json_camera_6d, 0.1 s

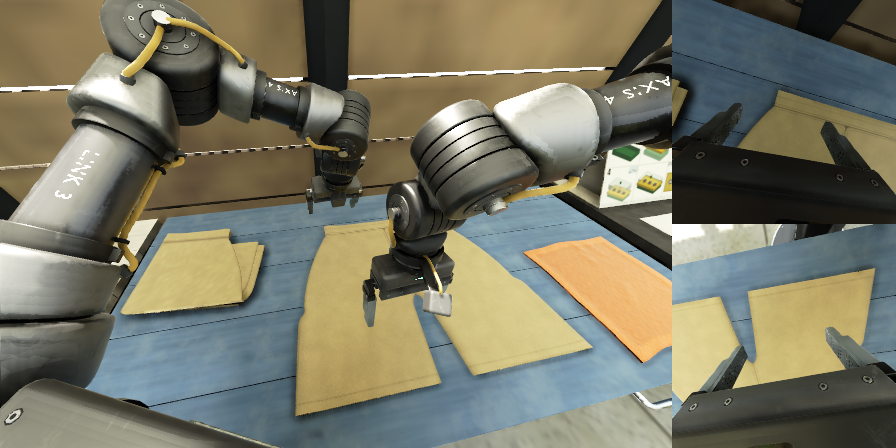R 115 150 393, 3 82 56, -97 16 -18, 110. L -12 -51 627, -10 40 91, 97 -16 18, 110. Base. Head 12 42. Camera 1327, 0 -74 -67
{"right": {"position": [0.115, 0.150, 0.393], "rotation": [0.242, 0.542, -0.805, -0.970, 0.161, -0.183], "gripper": 0.110}, "left": {"position": [-0.012, -0.051, 0.627], "rotation": [-0.219, -0.904, 0.368, 0.970, -0.161, 0.182], "gripper": 0.110}, "base": [0.000, 0.000, 0.000], "head": [0.210, 0.734]}

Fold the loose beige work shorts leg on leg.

{"right": {"position": [0.114, 0.150, 0.393], "rotation": [0.242, 0.542, -0.805, -0.970, 0.162, -0.182], "gripper": 0.110}, "left": {"position": [-0.014, -0.051, 0.628], "rotation": [-0.219, -0.904, 0.368, 0.970, -0.162, 0.180], "gripper": 0.110}, "base": [0.000, 0.000, -0.037], "head": [0.212, 0.734]}
